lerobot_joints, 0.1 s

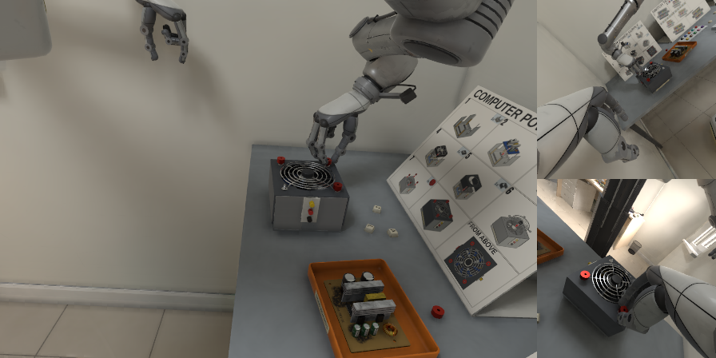R joints 62 31 -67 63 109 -88 -105, 620 -139 110, -3 1 -100, -79 61 3, 10, tips 16 37 134, 25 63 135, 6 64 134, -11 44 66. L joints 25 74 -34 136 71 -56 5, 497 255 272, 0 0 -100, -56 83 0, 31, tips 13 -18 134, 16 -84 136, 7 -47 80, -11 -43 71. Torso joints 850. Base. Camera -1 -447 438, 69 52 -50, 63 -77 7
{"right_j1.pos": 62.1, "right_j2.pos": 30.9, "right_j3.pos": -67.3, "right_j4.pos": 62.7, "right_j5.pos": 109.4, "right_j6.pos": -87.7, "right_j7.pos": -105.0, "right_grip.pos": 10, "right_thumb_x.pos": 16.3, "right_thumb_y.pos": 36.9, "right_thumb_z.pos": 133.8, "right_index_x.pos": 25.5, "right_index_y.pos": 63.1, "right_index_z.pos": 134.6, "right_middle_x.pos": 6.4, "right_middle_y.pos": 63.9, "right_middle_z.pos": 134.4, "right_ring_x.pos": -10.7, "right_ring_y.pos": 43.6, "right_ring_z.pos": 65.6, "left_j1.pos": 24.8, "left_j2.pos": 73.8, "left_j3.pos": -33.9, "left_j4.pos": 135.7, "left_j5.pos": 70.6, "left_j6.pos": -55.9, "left_j7.pos": 5.2, "left_grip.pos": 30, "left_thumb_x.pos": 13.2, "left_thumb_y.pos": -17.8, "left_thumb_z.pos": 134.4, "left_index_x.pos": 16.3, "left_index_y.pos": -84.1, "left_index_z.pos": 135.8, "left_middle_x.pos": 6.9, "left_middle_y.pos": -46.8, "left_middle_z.pos": 79.9, "left_ring_x.pos": -10.8, "left_ring_y.pos": -43.5, "left_ring_z.pos": 71.4, "t1.pos": 849.6, "forward.pos": 0.0, "left.pos": 0.0, "turn_left.pos": 0.0}

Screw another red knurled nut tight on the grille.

{"right_j1.pos": 56.7, "right_j2.pos": 39.7, "right_j3.pos": -64.8, "right_j4.pos": 76.4, "right_j5.pos": 108.9, "right_j6.pos": -69.5, "right_j7.pos": -80.5, "right_grip.pos": 0, "right_thumb_x.pos": 16.3, "right_thumb_y.pos": 47.0, "right_thumb_z.pos": 131.3, "right_index_x.pos": 24.8, "right_index_y.pos": 59.4, "right_index_z.pos": 133.6, "right_middle_x.pos": 6.3, "right_middle_y.pos": 60.3, "right_middle_z.pos": 133.4, "right_ring_x.pos": -10.7, "right_ring_y.pos": 44.6, "right_ring_z.pos": 62.6, "left_j1.pos": 24.8, "left_j2.pos": 73.9, "left_j3.pos": -33.8, "left_j4.pos": 135.7, "left_j5.pos": 70.8, "left_j6.pos": -55.9, "left_j7.pos": 5.1, "left_grip.pos": 30, "left_thumb_x.pos": 13.1, "left_thumb_y.pos": -17.8, "left_thumb_z.pos": 134.5, "left_index_x.pos": 16.3, "left_index_y.pos": -84.0, "left_index_z.pos": 135.8, "left_middle_x.pos": 6.9, "left_middle_y.pos": -47.0, "left_middle_z.pos": 80.0, "left_ring_x.pos": -10.8, "left_ring_y.pos": -43.5, "left_ring_z.pos": 71.6, "t1.pos": 848.7, "forward.pos": 0.0, "left.pos": 0.0, "turn_left.pos": 0.0}
